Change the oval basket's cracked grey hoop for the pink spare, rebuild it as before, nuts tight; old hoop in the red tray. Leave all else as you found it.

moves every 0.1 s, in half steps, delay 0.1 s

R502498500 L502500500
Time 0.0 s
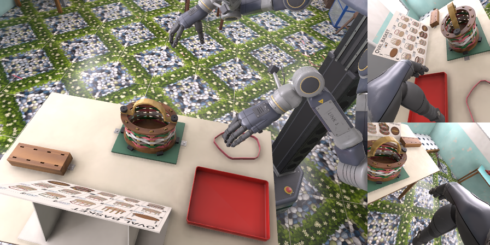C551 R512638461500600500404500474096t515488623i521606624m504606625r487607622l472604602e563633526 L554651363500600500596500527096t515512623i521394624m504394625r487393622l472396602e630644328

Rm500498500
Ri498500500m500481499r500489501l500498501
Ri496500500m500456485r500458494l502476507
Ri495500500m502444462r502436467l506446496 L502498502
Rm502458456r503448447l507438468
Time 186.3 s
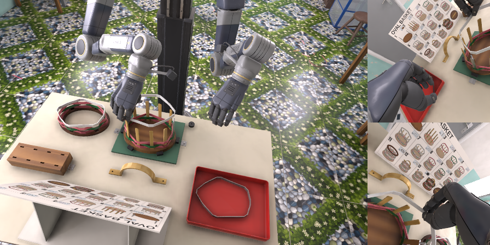C551 R462661382481598499467493406000t515540624i520551626m504552625r487547621l473549609e422643450 L536650379500600500565500576018t515469624i521437625m504437625r487436621l472435610e548652450

R500512502496510494500
R500508502
hold
R500500502
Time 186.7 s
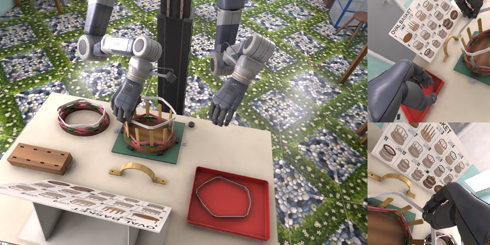C551 R462663382485599498462493408000t515540624i520551626m504552625r487547621l473549609e422644452 L536650379500600500565500576018t515469624i521437625m504437625r487436621l472435610e548652450

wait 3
R500500502
R500506502
R500514502
R500516502
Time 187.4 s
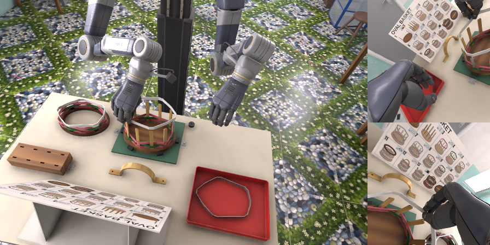C551 R463664382485599498462492408000t515540624i520551626m504552625r487547621l473549609e423645452 L536650379500600500565500576018t515469624i521437625m504437625r487436621l472435610e548652450

R498516502
R498516502
R500514502
R500508502
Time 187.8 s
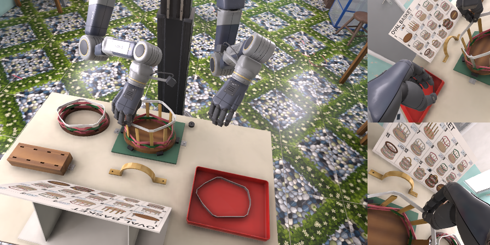C551 R463668382485599498462493408000t515540624i520551626m504552625r487547621l473549609e423646455 L536650379500600500565500576018t515469624i521437625m504437625r487436621l472435610e548652450

hold
hold
hold
R498508502
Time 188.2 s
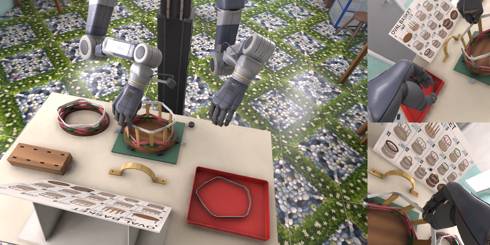C551 R463669382484599498462492408000t515540624i520551626m504552625r487547621l473549609e423646455 L536650379500600500565500576018t515469624i521437625m504437625r487436621l472435610e548652450

R498518502
R498528502e496504510
R500534502e496504510
R498536502
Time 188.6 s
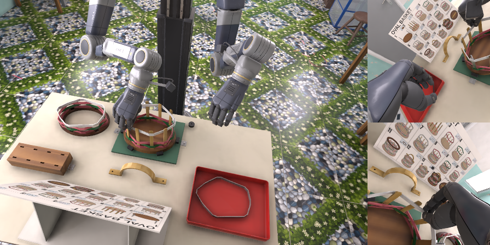C551 R462675382485599498462493408000t515540624i520551626m504552625r487547621l473549609e423647457 L536650379500600500565500576018t515469624i521437625m504437625r487436621l472435610e548652450

R498536502
R500534502
R500530502
R500526502
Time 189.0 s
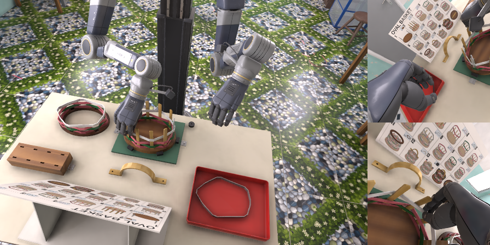C551 R462682382484599498462493408000t515540624i520551626m504552625r487547621l473549609e423648461 L536650379500600500565500576018t515469624i521437625m504437625r487436621l472435610e548652450

R500520502t501509497i500492497m500498499
R498510502t500503499i500497499m500499500
R500502502t500499500i500501500m500501500r500501500l500501500
Rt500498500i500502500m500502500r500503500l500503500
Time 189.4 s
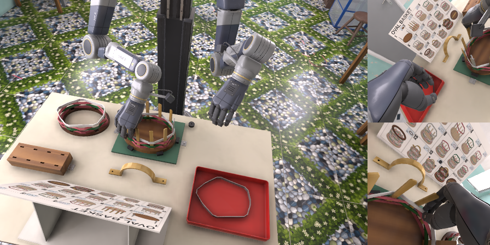C551 R462685382485599498462493408000t515538624i520552626m504553625r487547621l473549609e424649462 L536650379500600500565500576018t515469624i521437625m504437625r487436621l472435610e548652450

Rt500497500i500504500m500504500r500504500l500504500
Rr500504500l500504500
Ri500504500m500504500r500504500l500504500
Rt501500500i500504500r500508500l500506500
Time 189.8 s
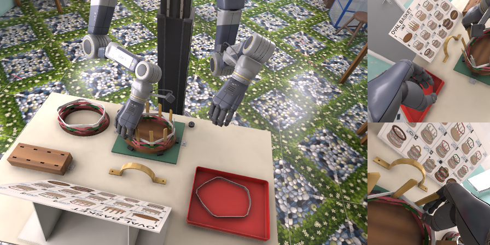C551 R462685382485599498462493408005t515536624i520555626m504556625r487551621l473553609e424649462 L536650379500600500565500576018t515469624i521437625m504437625r487436621l472435610e548652450

R498496502t500498500i501506500m500504500r500510500l500508500
R498486502t500496500i501506500m500505500r500510500l500507500
R500474502l500507500
R500458502t500497500
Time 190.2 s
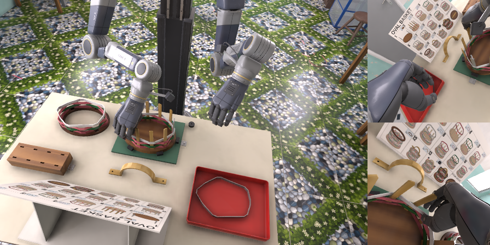C551 R462683382485599498462492408015t515532624i521562626m504562625r487563621l473563609e423648461 L536650379500600500565500576018t515469624i521437625m504437625r487436621l472435610e548652450

R500446502
R500436502e492484468
R500432502
R498438502
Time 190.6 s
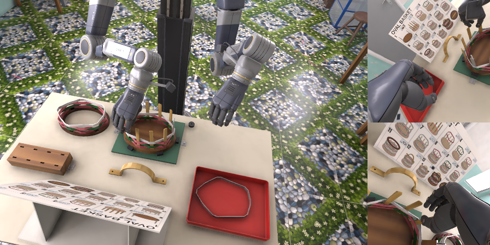C551 R462671382485599498462492408017t515531624i521563626m504563625r487564621l473565609e423647457 L536650379500600500565500576018t515469624i521437625m504437625r487436621l472435610e548652450

R498450504
R492464504
R484478506500498500500
R474488506502494500500
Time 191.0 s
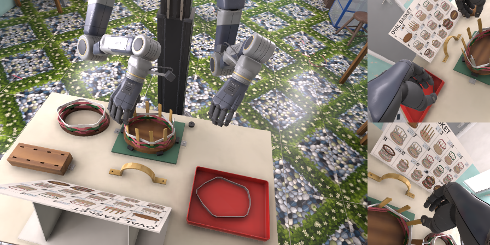C551 R461661383485599498463492408017t515531624i521563626m504563625r487564621l473565609e422644452 L536650379500600500565500576018t515469624i521437625m504437625r487436621l472435610e548652450

R464496510502490502500
R442498514502484502500e470512550
R420500520504478502500e466518572
R404498522504476500500e476520586
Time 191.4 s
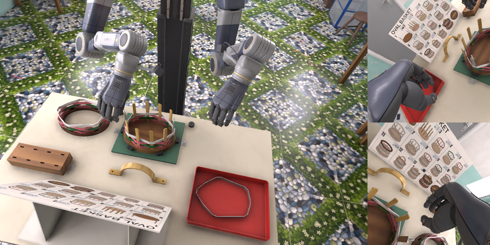C551 R449661385484599499474494404017t515531624i521563626m504563625r487564621l473565609e416647463 L536650379500600500565500576018t515469624i521437625m504437625r487436621l472435610e548652450

R398498524504476500500e488518590
R396498524504474502500e496512580
R398500524504474502500e496508566
R410502522504470502500
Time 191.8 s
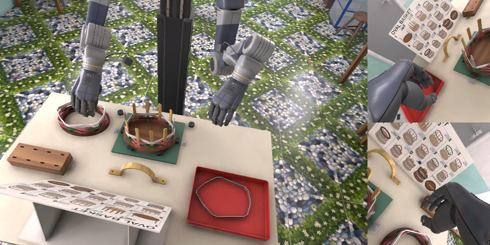C551 R427661390484599498493497400017t515531624i521563626m504563625r487564621l473565609e415650481 L535650379500600500565500576018t515469624i521437625m504437625r487436621l472435610e548652450

R424508518506470504500
R430522516504478504500
R434534516502488502500
R454536512
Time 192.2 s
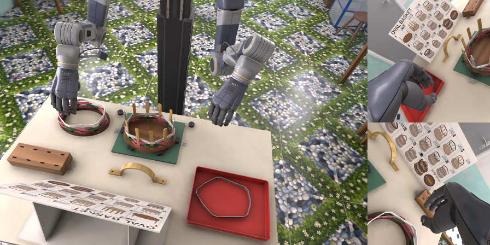C551 R413664393483598498509500400017t515531624i521563626m504563625r487564621l473565609e414650486 L535650379500600500565500576018t515469624i521437625m504437625r487436621l472435610e548652450

R474532508
R488532506e518504514
R490536504
R492544504
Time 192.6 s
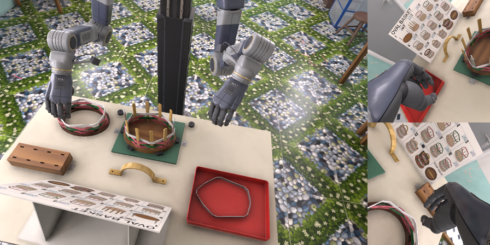C551 R407673394483598498510500400017t515531624i521563626m504563625r487564621l473565609e420651491 L535650379500600500565500576018t515469624i521437625m504437625r487436621l472435610e548652450

R496546502
R500530502
hold
hold
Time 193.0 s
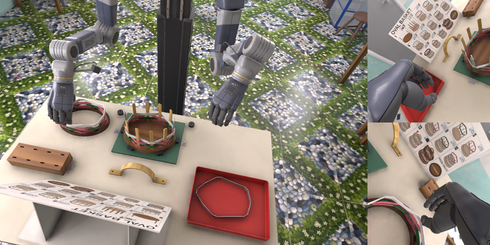C551 R406680394482598498510500400017t515531624i521563626m504563625r487564621l473565609e426653492 L535650379500600500565500576018t515469624i521437625m504437625r487436621l472435610e548652450

hold
hold
R500518502 L474508518498498496500
R500536502 L446518534496494494500
R500536504 L430524544494492492500
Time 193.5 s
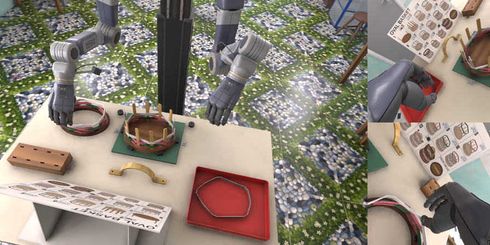C551 R406683394482598499510500400017t515531624i521563626m504563625r487564621l473565609e429653493 L530652382502600499564500577018t515469624i521437625m504437625r487436621l472435610e546654456

R500526504 L424526546492492490500
R502522502e530504494 L422528548492492490500
R500520502t500503501i500495500m500496501r500496500l500496500e532504492 L422530548492492490500
R502512502t500504501i500494500m500495501l500495500e518502494 L422530546492492490500
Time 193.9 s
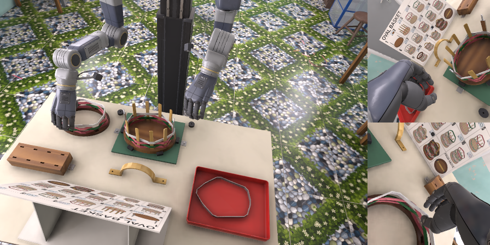C551 R406688395483598498510500400017t515531624i521563626m504563625r487564621l473565609e434654492 L516658390509599494559499581018t515469624i521437625m504437625r487436621l472435610e545655468

Rt500504500i500494500m500495500r500495500l500495500e504500498 L424528544492492492500
R500500502t500506500i500494500m500493500r500495500l500495500 L434524540494494492500
Rt500506500i500494500m500494500r500495500l500495500 L448520534494496494500
Rt500505500i500494500m500494500r500495500l500495500 L470512520
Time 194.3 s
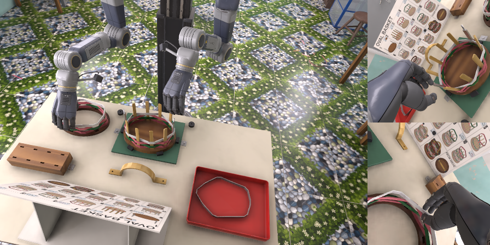C551 R406690395482598498510500400002t515538625i521554626m504554626r487557621l473558609e437654491 L499664400517598489555500584018t515469624i521437625m504437625r487436621l472435610e548654477

Rt500506499m500496499r500495500l500495500
Rt501506497i500496498r500492500l500493500
Rt501513495i500493497m501497498
Rt502518493i499490496m501495497
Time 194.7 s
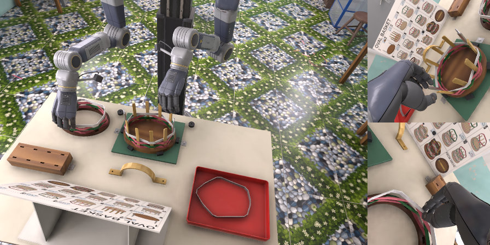C551 R406690395482598498510500400000t515539624i521552626m504552626r487549622l472550610e437654491 L498664401517598489555500584018t515469624i521437625m504437625r487436621l472435610e548654477

hold
Ri499490496
R502494502
R502474502
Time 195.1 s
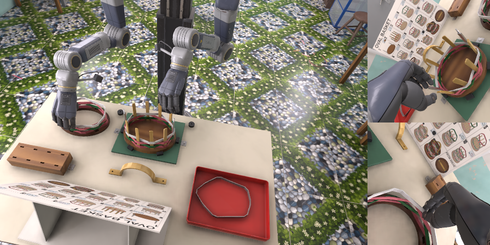C551 R406689395482598498510500400000t515540624i521552626m504553626r487547621l472549609e437654491 L498664401517598489555500584018t515469624i521437625m504437625r487436621l472435610e548654477

R500450502
R500422502
R500404502
R502404502
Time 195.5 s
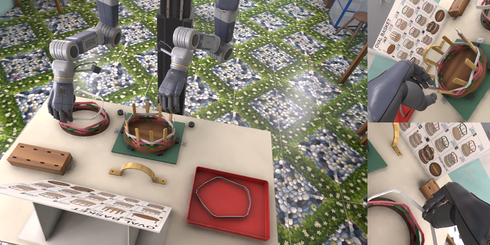C551 R406674395482598498510500400000t515541624i522552626m504553626r487547621l472549609e423652491 L498664401517598489555500584018t515469624i521437625m504437625r487436621l472435610e548654477

R502418502
R504442500498500498500
R506462498496498498500
R508478498494498500500
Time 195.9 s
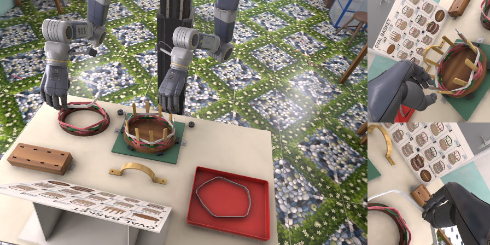C551 R406661394483599497510499401000t515541624i522552626m504553626r487547621l472549609e413650488 L498664400517598489555500584018t515469624i521437625m504437625r487436621l472435610e548654477

R508486496494500500500
R512494494494500500500
R512496494494498502500
R508498498
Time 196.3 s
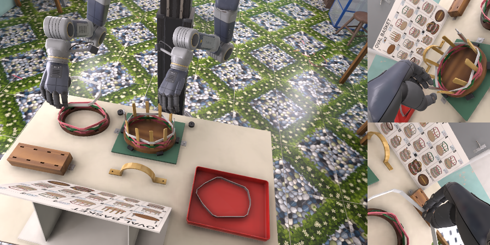C551 R409659393483598492511494401000t515541624i522552626m504553626r487547621l472549609e414650488 L498664401517598489555500584018t515469624i521437625m504437625r487436621l472435610e548654477

R504498500498500500500
hold
hold
L500512500500498500500
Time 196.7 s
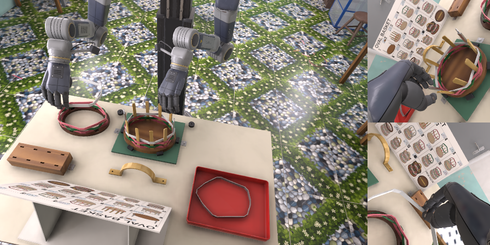C551 R409659392483598492511493401000t515541624i522552626m504553626r487547621l472549609e414650488 L498664401517598489555500584018t515469624i521437625m504437625r487436621l472435610e548654477

L500526500
L500530500
L500528500
L500518500
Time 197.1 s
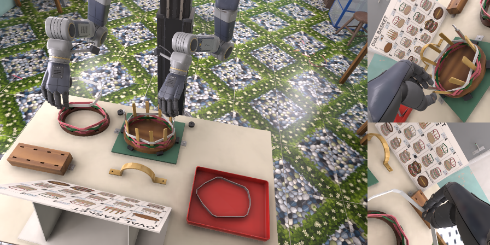C551 R409659392483598492511493401000t515541624i522552626m504553626r487547621l472549609e414650488 L497670400517598489554500584018t515469624i521437625m504437625r487436621l472435610e549653480

L498506500
L498500498r500500501
L498500498
hold
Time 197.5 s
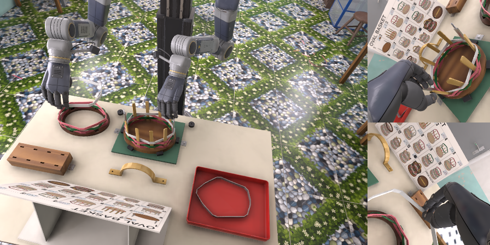C551 R409659392483598492511493401000t515541624i522552626m504553626r487547621l472549609e414650488 L497671399517598489554500584018t515469624i521437625m504437625r487436622l472435610e549653480

Rt502515494i498489495m500494497
L504488504
L506478506
L506468506
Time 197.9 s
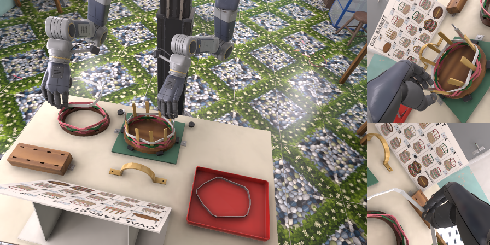C551 R409659392483598492511493401000t515540624i520552626m504552626r487547621l472549609e414650488 L497669400517598489554500584018t515469624i521437625m504437625r487436622l472435610e549654479

L500466502
L468478488
L434494476
L412500466
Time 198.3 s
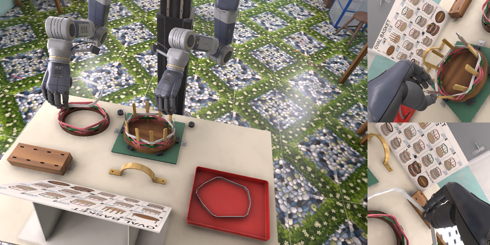C551 R409659392483598492511493401000t515540624i520552626m504552625r487547621l472549609e414650488 L490665397517598489554500584018t515469624i521437625m504437625r487436622l472435610e546655468

L404500462
L402498462500500500500
L402498464
L414498468
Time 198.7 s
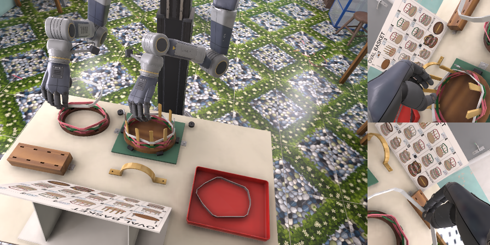C551 R409659392483598492511493401000t515540624i520552626m504552625r487547621l472549609e414650488 L472665390518598489554499584018t515469624i521437625m504437625r487436622l472435610e539653451

L430498476
L462498486
L490498496
hold
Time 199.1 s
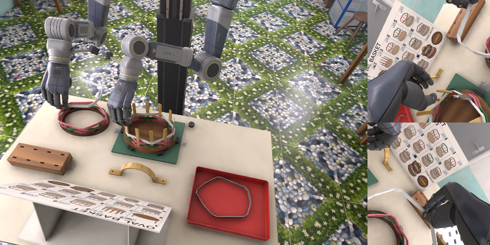C551 R409659392483598492511493401000t515540624i520552626m504552625r487547621l472549609e414650488 L459665385518598489554499584018t515469624i521437625m504437625r487436622l472435610e530647439

hold
hold
hold
hold
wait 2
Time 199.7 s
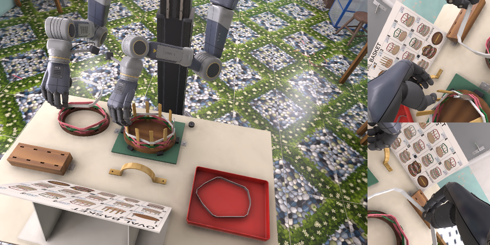C551 R409659392483598492511493401000t515540624i520552626m504552625r487547621l472549609e414650488 L459665385517598489554500584018t515469624i521437625m504437625r487436622l472435610e530648439

L540492498502502502500
L578484496504504504500
L602480494504506506500
L608480494504506508500
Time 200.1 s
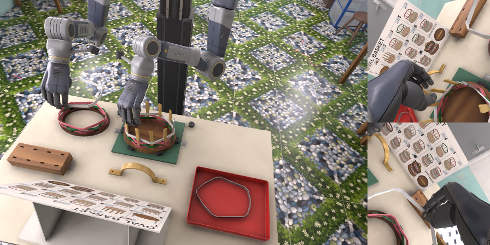C551 R409659392483598492511493401000t515540624i520552626m504552625r487547621l472549609e414650488 L472662384514598491556500583018t515469624i521437625m504437625r487436622l472435610e538651445

L610480494506506508500
R506500500 L608478492506506506500
R536500492e498498492 L608478492504506504500
R574502484e500500482 L610478492504504506500
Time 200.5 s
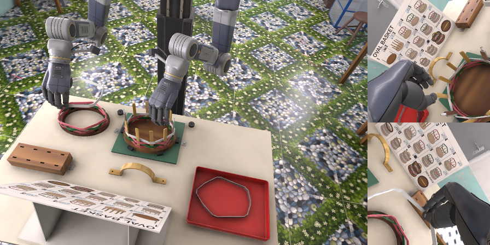C551 R410659392483598492511493401000t515540624i520552625m504552625r487547621l472549609e414650488 L493658382509599493559500580018t515469624i521437625m504437625r487436622l472435610e543653453

R598502480e500500470 L610480492506504506500
R608502478 L610480494506506506500
R608500476t501515494 L610478494506506506500
R608502476 L606478494506506506500
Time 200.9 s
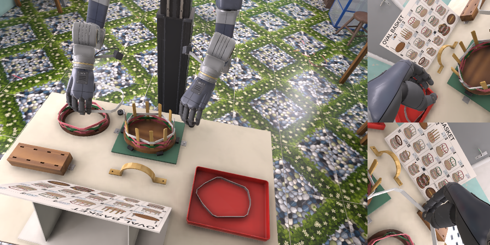C551 R431659387483598492511494401000t515540624i520552625m504552625r487547621l472549609e414650482 L516654381504600497563500578018t515469624i521437625m504437625r487436622l472435610e546654456

R608502476 L594482494504506504500
R608502478e498480420 L576486494504504504500
R608500478e506476414 L544490498
R606500478e520476414
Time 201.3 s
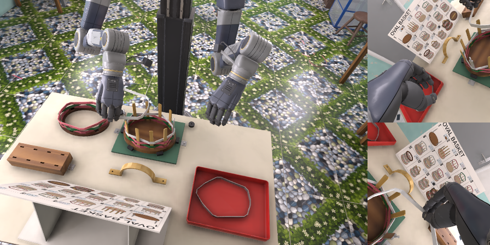C551 R457660381482598492511494401000t515540624i520552625m504552625r487547621l472549609e414646461 L535650379499600500565500576018t515469624i521437625m504437625r487436622l472435610e549652450

R594502482e528478424 L500498502
R578500486
R546498492
hold
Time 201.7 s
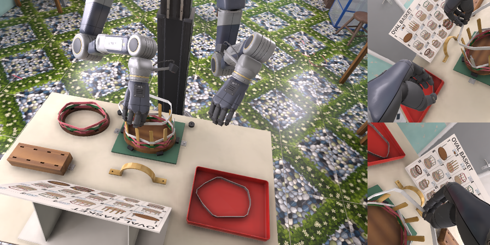C551 R474660377482598492511494401000t515540624i520552625m504552625r487547621l472549609e420642448 L536650379500600500565500576018t515469624i521437625m504437625r487436622l472435610e549652450

hold
R498500504
hold
L500500502
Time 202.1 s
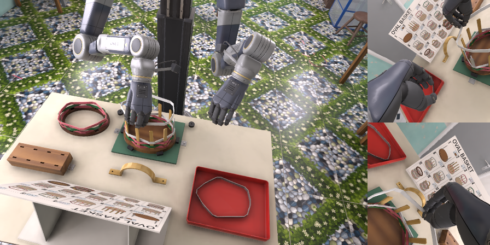C551 R474661377483598492511493401000t515540624i520552625m504552625r487547621l472549609e420642449 L536650379500600500565500576018t515469624i521437625m504437625r487436622l472435610e549652450

hold
L498500502
hold
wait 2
R498510502
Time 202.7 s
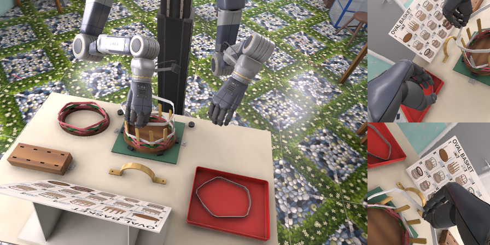C551 R474661377483598492511493401000t515540624i520552625m504552625r487547621l472549609e420642449 L535650379500600500565500576018t515469624i521437625m504437625r487436622l472435610e549652450

R498520504
R498520504
R498518502
R500518502
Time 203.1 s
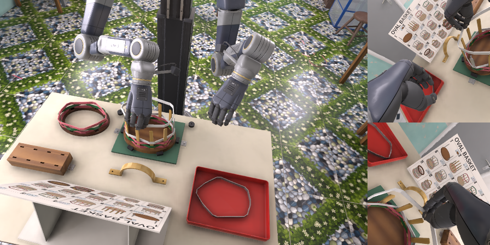C551 R474664377483598492511493401000t515540624i520552625m504552625r487547621l472549609e420643451 L535650379500600500565500576018t515469624i521437625m504437625r487436622l472435610e549652450

R500516502
R500514502
R500514502
R498510502
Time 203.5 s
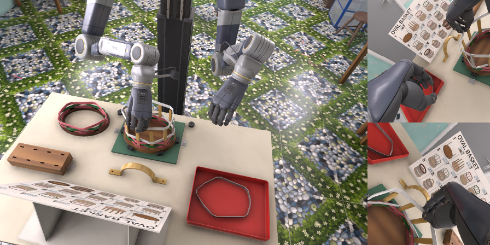C551 R474668377483598492511493401000t515540624i520552625m504552625r487547621l472549609e420644453 L535650379500600500565500576018t515469624i521437625m504437625r487436622l472435610e549652450

hold
hold
hold
R500508502
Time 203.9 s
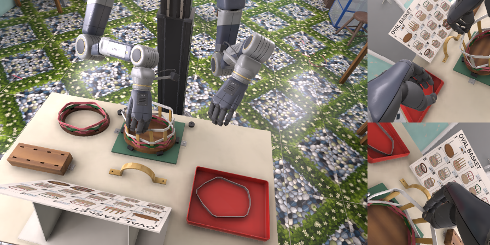C551 R474669377483598492511493401000t515540624i520552625m504552625r487547621l472549609e420645454 L535650379500600500565500576018t515469624i521437625m504437625r487436622l472435610e549652450

R500520502502502500500
R500532502
R500536502500500500500
R500536504e498504514
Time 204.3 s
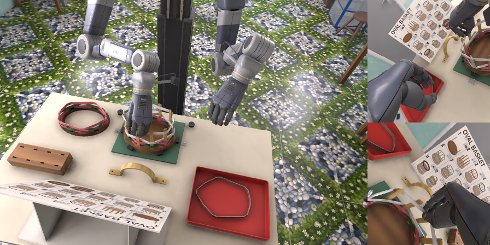C551 R474675377482598493510494401000t515540624i520552625m504552625r487547621l472549609e421646456 L535650379500600500565500576018t515469624i521437625m504437625r487436622l472435610e549652450

R500534502
R500530502
R498522502t500511496i500492497m500496498
R500510502t500504499i500497499m500499499
